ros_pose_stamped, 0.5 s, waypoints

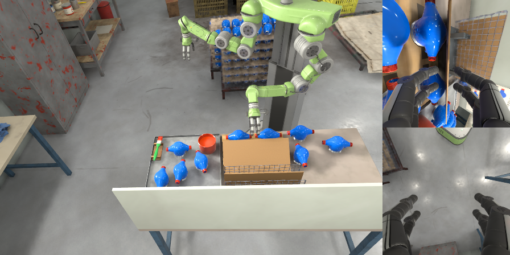R 261 -650 284, 0 0 -100, 84 55 0, 111, tips 19 -64 146, 18 64 147, -18 64 147, -18 -64 147. L 475 183 162, 56 57 -61, 42 44 79, 29, tips 18 23 147, 18 -23 147, -18 -23 146, -18 23 146. Base. Camera 1358 822 1396, -38 -57 -73, -74 66 -12
right_pose: {position: {x: 0.2612, y: -0.6499, z: 0.2843}, orientation: {x: -0.475, y: -0.880, z: 0.000, w: 0.000}}
right_gripper: {position: 0.1115}
right_thumb: {thumb_x: 0.0187, thumb_y: -0.0638, thumb_z: 0.1464}
right_index: {index_x: 0.0184, index_y: 0.0636, index_z: 0.1469}
right_middle: {middle_x: -0.0184, middle_y: 0.0637, middle_z: 0.1468}
right_ring: {ring_x: -0.0184, ring_y: -0.0637, ring_z: 0.1467}
left_pose: {position: {x: 0.4750, y: 0.1831, z: 0.1619}, orientation: {x: 0.338, y: 0.830, z: 0.410, w: 0.169}}
left_gripper: {position: 0.0294}
left_thumb: {thumb_x: 0.0184, thumb_y: 0.0227, thumb_z: 0.1466}
left_index: {index_x: 0.0184, index_y: -0.0227, index_z: 0.1466}
left_middle: {middle_x: -0.0184, middle_y: -0.0230, middle_z: 0.1463}
left_ring: {ring_x: -0.0184, ring_y: 0.0227, ring_z: 0.1464}
base: {forward: 0.0000, left: 0.0000, turn_left: 0.000}

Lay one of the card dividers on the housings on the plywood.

right_pose: {position: {x: 0.2615, y: -0.6498, z: 0.2843}, orientation: {x: -0.475, y: -0.880, z: 0.000, w: 0.000}}
right_gripper: {position: 0.1123}
right_thumb: {thumb_x: 0.0187, thumb_y: -0.0645, thumb_z: 0.1463}
right_index: {index_x: 0.0184, index_y: 0.0642, index_z: 0.1469}
right_middle: {middle_x: -0.0184, middle_y: 0.0640, middle_z: 0.1468}
right_ring: {ring_x: -0.0184, ring_y: -0.0629, ring_z: 0.1465}
left_pose: {position: {x: 0.4867, y: 0.1946, z: 0.1534}, orientation: {x: 0.338, y: 0.830, z: 0.409, w: 0.168}}
left_gripper: {position: 0.0185}
left_thumb: {thumb_x: 0.0184, thumb_y: 0.0175, thumb_z: 0.1466}
left_index: {index_x: 0.0184, index_y: -0.0175, index_z: 0.1466}
left_middle: {middle_x: -0.0184, middle_y: -0.0190, middle_z: 0.1463}
left_ring: {ring_x: -0.0184, ring_y: 0.0177, ring_z: 0.1464}
base: {forward: 0.0001, left: 0.0000, turn_left: 0.000}
